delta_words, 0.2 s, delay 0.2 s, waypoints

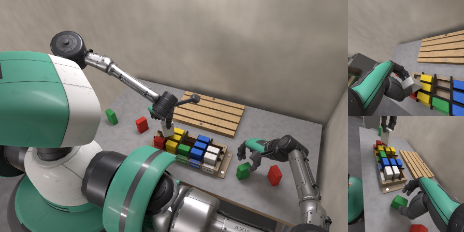R 190 788 486, -19 98 -8, -35 0 94, 38, tips 15 20 124, 24 73 126, 6 73 125, -10 40 66, -21 38 59. L -87 715 630, 0 100 -1, 30 -1 -95, 20, tips 15 -28 124, 24 -64 125, 6 -64 125, -10 -41 57, -21 -41 52. Base. Camera 882, -6 73 68, 100 8 0

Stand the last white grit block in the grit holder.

R left 1 tipaway 0 close 1t500500500i500500500m500499500r500500499l501500499 L right 118 down 1 near 26 cw 27 close 15t501488497i499507498m500505498r500500499l500500500 B500500500
